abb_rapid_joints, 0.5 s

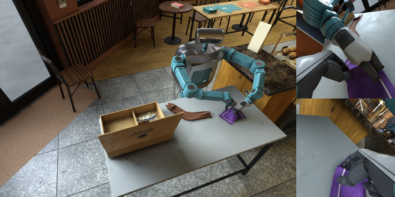R joints 92 11 -92 78 96 -49 -28, 512 83 20, 0 0 -100, 1 100 0, 30, tips 15 23 124, 21 68 125, 4 69 125. L joints 102 29 -101 74 121 -52 -53, 586 82 51, 0 0 -100, -8 100 0, 0, tips 15 -37 126, 20 -52 126, 4 -51 126. Torso joints 196. Base. Camera 1238 -887 1162, -67 22 -70, 33 94 -2
T_ROB_R: MoveAbsJ [91.8,10.7,-92.2,78.1,96.4,-49.5,-27.9], vmax, fine, tool0;
T_ROB_R: g_MoveTo 30.4;
T_ROB_R: Set_thumb [15.3,22.8,124.4];
T_ROB_R: Set_index [21.3,67.9,125.4];
T_ROB_R: Set_middle [4.0,68.5,125.1];
T_ROB_L: MoveAbsJ [102.2,28.7,-101.3,74.3,121.4,-52.2,-52.7], vmax, fine, tool0;
T_ROB_L: g_MoveTo 0.2;
T_ROB_L: Set_thumb [15.2,-36.6,125.7];
T_ROB_L: Set_index [20.3,-52.0,125.9];
T_ROB_L: Set_middle [3.5,-51.5,126.4];
Set_torso [196.0];
Set_base [0.0,0.0,0.0];

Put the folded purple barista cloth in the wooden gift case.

T_ROB_R: g_MoveTo 13.4;
T_ROB_R: Set_thumb [15.4,31.2,124.5];
T_ROB_R: Set_index [21.3,57.8,125.5];
T_ROB_R: Set_middle [4.0,59.0,125.2];
T_ROB_L: g_MoveTo 0.0;
T_ROB_L: Set_thumb [18.4,-65.9,113.9];
T_ROB_L: Set_index [19.4,-34.1,117.8];
T_ROB_L: Set_middle [4.6,-41.5,121.3];
Set_base [0.0,-0.1,0.0];
